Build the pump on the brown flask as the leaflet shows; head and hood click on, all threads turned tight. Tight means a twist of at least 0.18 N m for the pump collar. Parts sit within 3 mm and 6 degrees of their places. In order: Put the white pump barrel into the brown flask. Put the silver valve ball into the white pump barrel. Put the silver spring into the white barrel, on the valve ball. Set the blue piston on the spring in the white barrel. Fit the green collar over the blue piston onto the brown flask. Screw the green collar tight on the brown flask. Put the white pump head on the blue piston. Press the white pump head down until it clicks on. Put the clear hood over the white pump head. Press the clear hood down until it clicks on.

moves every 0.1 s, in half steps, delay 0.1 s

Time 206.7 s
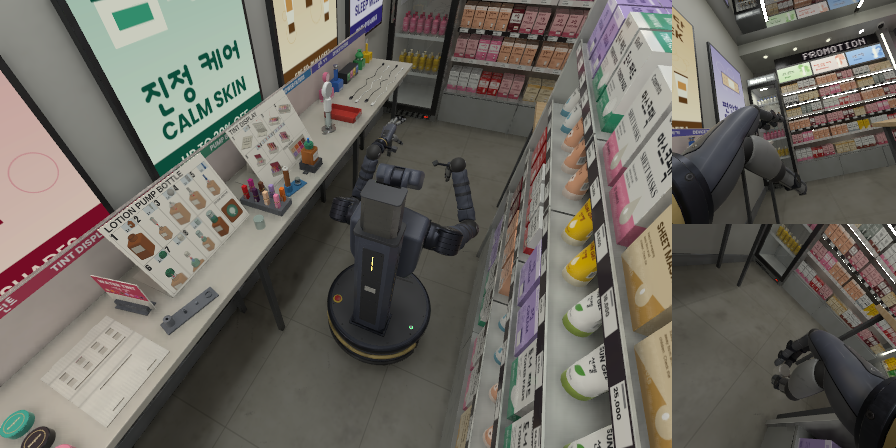C547 R641778594504599514528486595014t517531624i524559625m507562625r490543556l478542551e648791509 L576720616571541557494585447096t515512623i521394624m504394625r487393622l472396602e516799566

R500458500e500458500 L500458500e500458500
R500460500e500458500 L500458500e501458498
R500456500e500456500 L500456500e500456500
R500458500e500456500 L500458500e500458500
R500456500e499456502 L500456500e500456500
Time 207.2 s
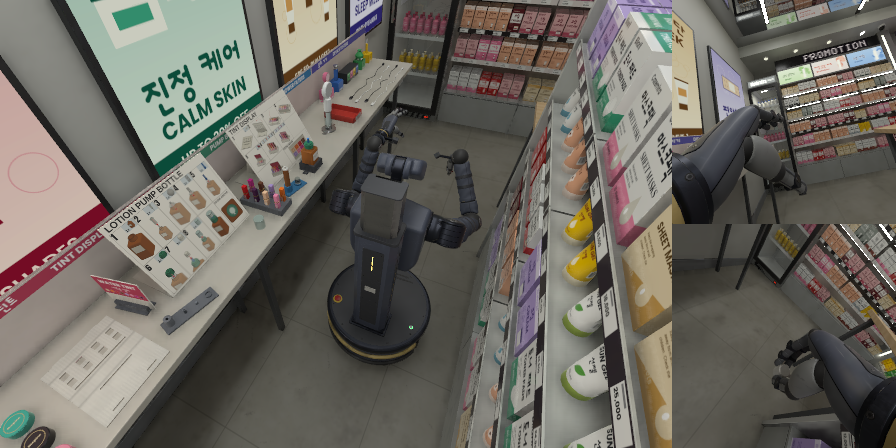C547 R641767595504599514528486595014t516531624i524559625m507562625r490543556l478542551e648779510 L576708616571541557494585447096t515512623i521394624m504394625r487393622l472396602e516787566

R500458500e500456500 L500458500e500458500
R500458500e500458500 L500458500e500458500
R501460498e500460500 L500460500e500460500
R498460499e500460500 L500460500e500460500
R498460499e500458500 L498460499e500460500
